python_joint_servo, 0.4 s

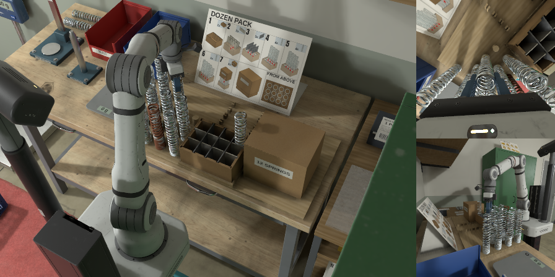R joints -18 19 99 -1 63 63, 545 140 198, 1 0 -100, -70 -71 -1, 40. Torso joints 514. Base. Camera -397 -576 1300, 54 34 -77, 49 -87 -5
arm.servo_j([-0.319, 0.324, 1.722, -0.017, 1.094, 1.106])
arm.gripper.move(0.040)
torso.move(0.514)
base.move(0.000, 0.000, 0.000)

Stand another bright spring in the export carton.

arm.servo_j([-0.318, 0.297, 1.676, -0.016, 1.167, 1.104])
arm.gripper.move(0.032)
